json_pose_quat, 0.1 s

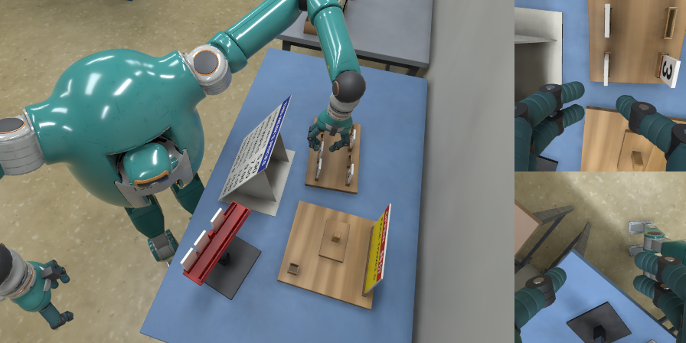R 344 -278 244, -2 1 -100, -100 4 2, 60, tips 0 -39 145, 12 38 147, -12 38 147. L 289 454 180, -6 -4 -100, 72 69 -7, 28, tips 0 23 145, 12 -22 146, -12 -22 146. Base. Camera 677 -16 959, -45 28 -85, 53 85 0
{"right": {"position": [0.344, -0.278, 0.244], "rotation": [0.003, 0.693, -0.721, -0.007], "gripper": 0.060, "thumb": [0.000, -0.039, 0.145], "index": [0.012, 0.038, 0.147], "middle": [-0.012, 0.038, 0.147]}, "left": {"position": [0.289, 0.454, 0.180], "rotation": [0.019, -0.390, -0.920, 0.030], "gripper": 0.028, "thumb": [0.000, 0.023, 0.145], "index": [0.012, -0.022, 0.146], "middle": [-0.012, -0.022, 0.146]}, "base": [0.000, 0.000, 0.000]}

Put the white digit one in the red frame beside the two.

{"right": {"gripper": 0.061, "thumb": [0.000, -0.040, 0.145]}, "left": {"position": [0.288, 0.458, 0.131], "rotation": [0.014, -0.374, -0.927, 0.029], "thumb": [0.000, 0.024, 0.145]}}
